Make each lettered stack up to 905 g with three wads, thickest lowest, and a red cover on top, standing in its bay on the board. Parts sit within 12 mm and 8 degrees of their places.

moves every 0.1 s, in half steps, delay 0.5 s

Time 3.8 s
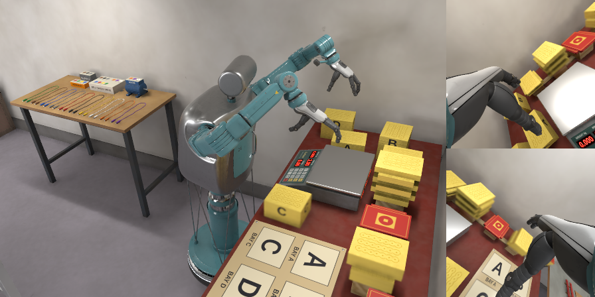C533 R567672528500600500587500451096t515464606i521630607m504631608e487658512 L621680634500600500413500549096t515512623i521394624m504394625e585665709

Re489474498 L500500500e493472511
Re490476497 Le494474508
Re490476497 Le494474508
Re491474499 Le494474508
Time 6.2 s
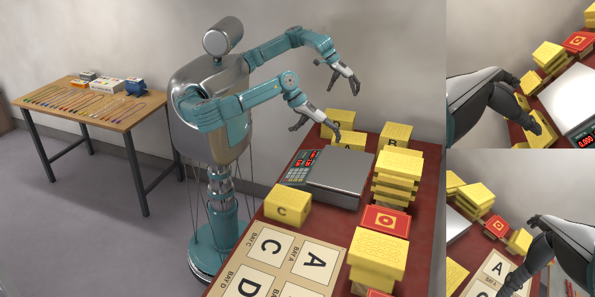C533 R567672528500600500587500451096t515464606i521630607m504631608e479635510 L621679634500600500413500549096t515512623i521394624m504394625e581640716

R501508497 L472556510508504516500
R501508497500502500500 L470558511509504518500
R501508497 L467558514509504520500
R501508497500502500500 L465560515509504520500
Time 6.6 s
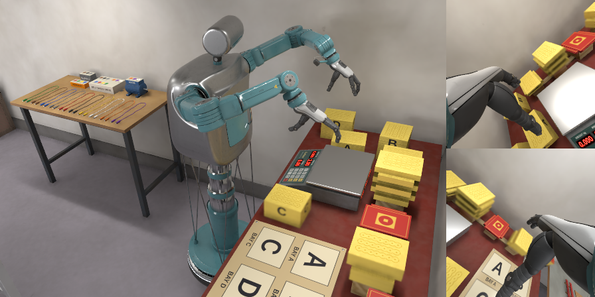C533 R567672527500600500587500451096t515464606i521630607m504631608e479635510 L620681634498600501413498549096t515512623i521394624m504394625e581641716

R501506497 L462562518509504520500
R501506497500502500500 L458562519508504523500e499514504
R501508497 L455562522509504525500e498510507
R501512497500502500500 L452562526511504524500e499514504
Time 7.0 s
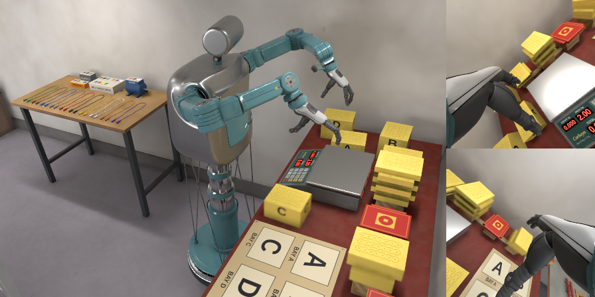C533 R567674527500600500587500450096t515464606i521630607m504631608e479636510 L613693637485599507416483551096t515512623i521394624m504394625e581645717

R501514496500504500500 L449562529511504526500e500520506
R501516496500504500500 L445562530511506526500
R502514495500504500500 L442560533512506528500
R502516495500504500500 L439560536512504528500
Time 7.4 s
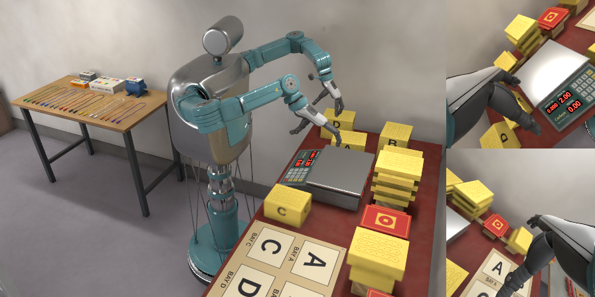C533 R568676526500600500586500449096t515464606i521630607m504631608e479637510 L603707641469594514421466552096t515512623i521394624m504394625e581648718

R502516495500504500500 L437558539512504528500
R502516495500504500500 L434556542513506530500
R502516495500504500500 L431554545513506531500
R502516495500504500500 L430552548513504531500
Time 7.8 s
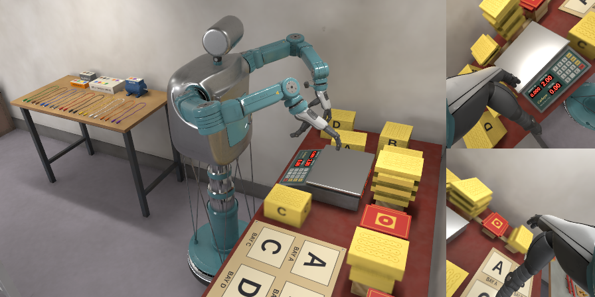C533 R568679525500600500585500447096t515464606i521630607m504631608e480638510 L591720648453585523432448551096t515512623i521394624m504394625e581653720

R502518495500504500500 L427550551513504531500e493520511
R504520494500504500500 L425546552513504531500e494516508
R504522492500506500500 L423544553512504534500
R504522492 L422544555512504534500
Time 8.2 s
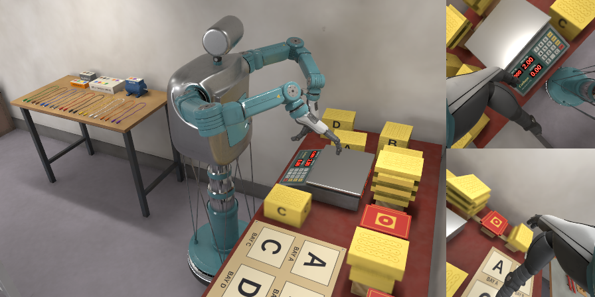C533 R568682524500600500583500444096t515464606i521630607m504631608e480639509 L578730656439572531444432548096t515512623i521394624m504394625e580657721

R502522493500504500500 L423542557514502533500
R502520493500506500500 L421540558515500535500
R502520493500506500500 L419540558513498536500
R504522494500506500500 L419540560512498534500
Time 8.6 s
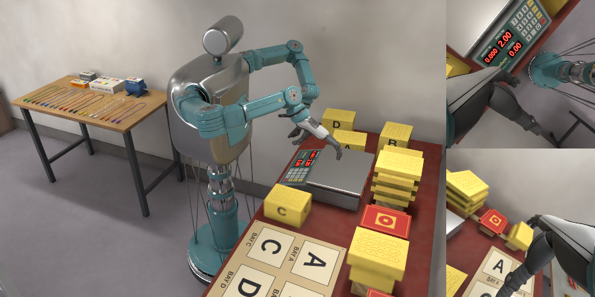C533 R569686523500600500581500441096t515464606i521630607m504631608e481641509 L559741669423550541467415541096t515512623i521394624m504394625e579663724

R504522494 L419542560511496532500
R504520492497504499500 L419546558513492530500
R504520492499506498500 L418548556512490528500e476550511
R502522495500506500500 L418550556513490525500e474552509
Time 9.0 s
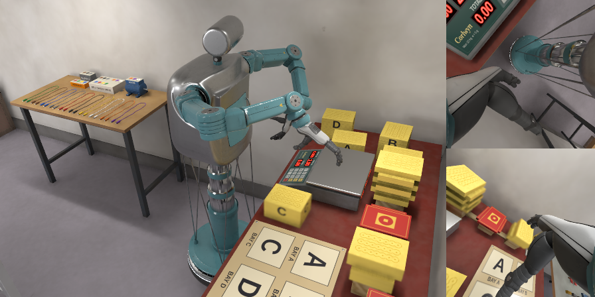C533 R570690522500600500579500438096t515464606i521630607m504631608e482642509 L544748680415527545488407534096t515512623i521394624m504394625e577668725

R502522495500506500500 L417552555514488521500e479548501
R504520492500504500500 L419554552515486518500
R504520492500504500500 L420554549514486514500
R502520493500506500500e505502502 L420552549515488512500e463554504
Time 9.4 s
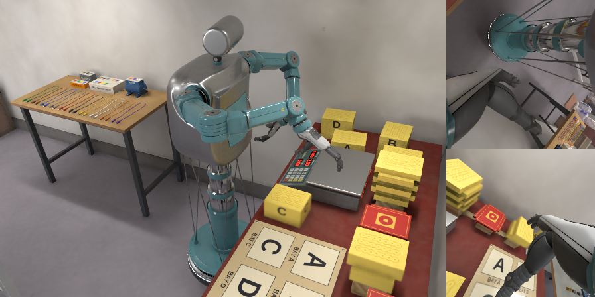C533 R571695520500600500576500435096t515464606i521630607m504631608e483645509 L524757694409499541512404524096t515512623i521394624m504394625e573679727

R502522493500506500500 L419552548516488509500
R504520492500504500500 L417550546515490507500
R504520494500504500500 L417548542515492505500
R502518495500504500500 L417546540514494504500
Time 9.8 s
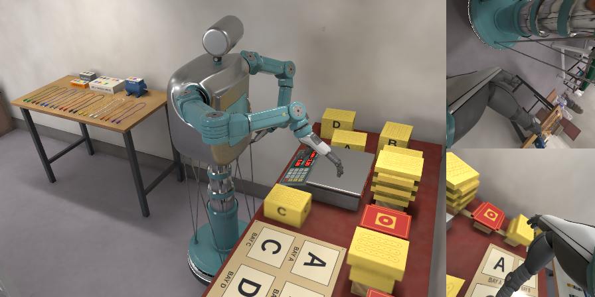C533 R571699519500600500574500433096t515464606i521630607m504631608e484646509 L508767703407483533523404516096t515512623i521394624m504394625e570687727

R501516496500504500500 L416542538514496504500
R502516495500504500500 L415538536512498504500e454550484
R502516495500504500500 L416536534511500502500
R502518495500504500500 L416534532511502502500
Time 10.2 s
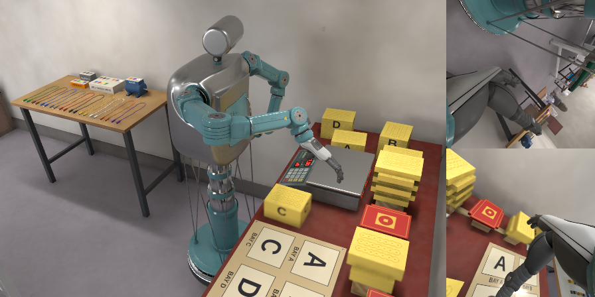C533 R572704517500600500571500430096t515464606i521630607m504631608e485648509 L491777713406473523529405508096t515512623i521394624m504394625e562699727

R502516495500504500500 L415530530510504503500
R502516495500504500500 L416526527509506501500
R502516495 L417522523507508502500
R502516495500504500500 L418520520505510502500
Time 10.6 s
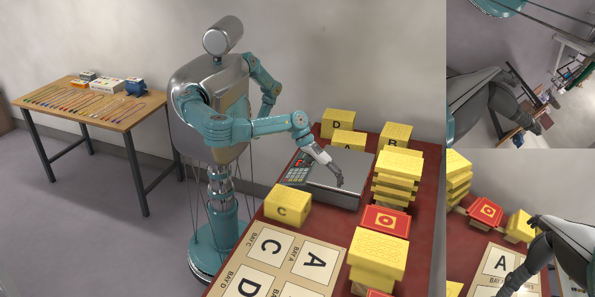C533 R572708516500600500569500428096t515464606i521630607m504631608e486650509 L470787722407467517533406498096t515512623i521394624m504394625e549713723

R502512495 L419518518505512502500
R501512496498504501500 L423518517503516501500e434530462
R501512497 L424516514501518502500e432528456
R501512497500502500500 L427514511497520503500e426522458
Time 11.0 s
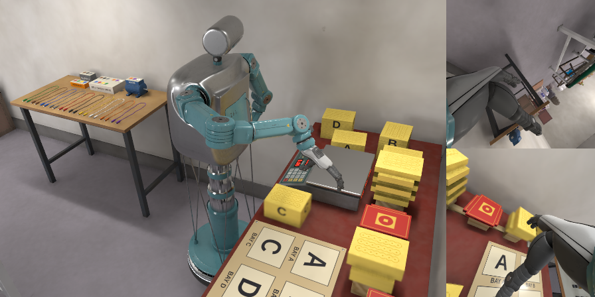C533 R573712515500600500567500426096t515464606i521630607m504631608e487652510 L452792728409463518535407490096t515512623i521394624m504394625e535722720

R502510495 L436512510494522502500e425514463
R502510495499504498500 L447510506494524502500e430508465
R501512497 L459508504492522503500e441504466
R501512497500502500500 L469506502492520501500e451502470
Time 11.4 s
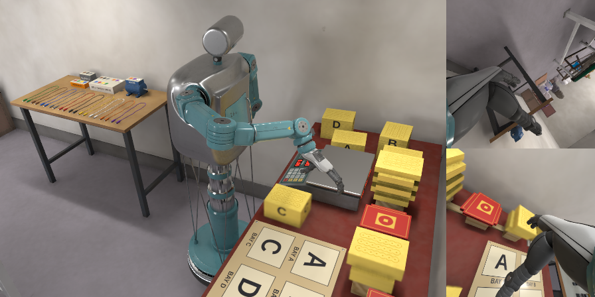C533 R573714514500600500565500424096t515464606i521630607m504631608e488653510 L436796732412461526536408484096t515512623i521394624m504394625e520728712

R501506497 L484504502496512499500e471500483
Le487500494
hold
hold
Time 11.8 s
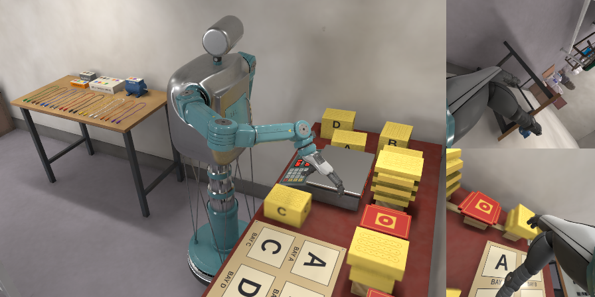C533 R574717513500600500564499423096t515464606i521630607m504631608e489654510 L424798734418460542536408482096t515512623i521394624m504394625e505730705

hold
B503504506
B508512517
B514521529
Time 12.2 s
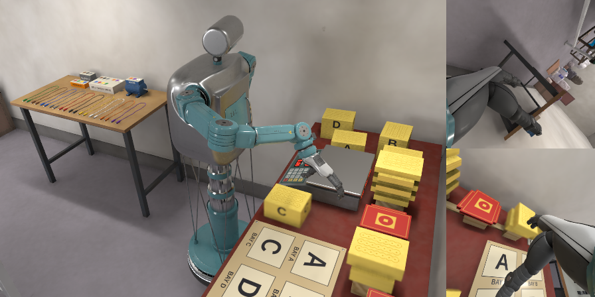C533 R574718513500600500563500423096t515464606i521630607m504631608e489654510 L422798734421461547535408482096t515512623i521394624m504394625e501730702

B519529541
B524536551
B527542559
B530548565
B532552571
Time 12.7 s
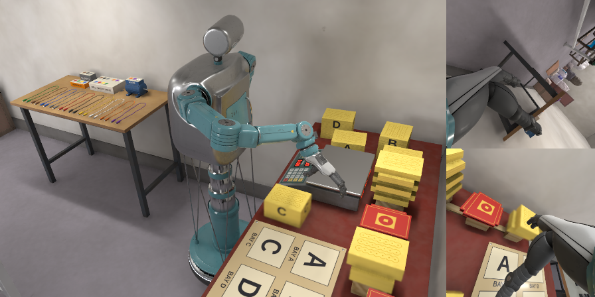C533 R578717516501600500565500424096t515464606i521630607m504631608e494654512 L422798734419461545535408483096t515512623i521394624m504394625e502730704

B533554575
B533555576
B533554575
B531552572
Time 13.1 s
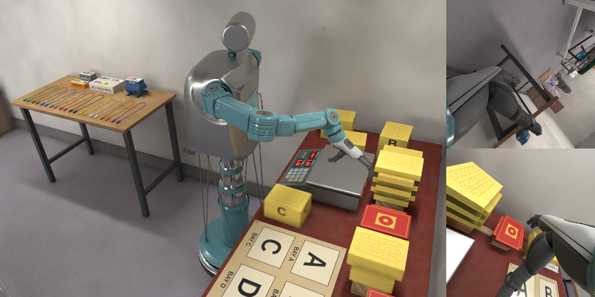C533 R616718546500600500577500437096t515464606i521630607m504631608e540654531 L424798734413461530538408489096t515512623i521394624m504394625e509730720

B530549568
L498502500 B527544561
B524538553
B520531544
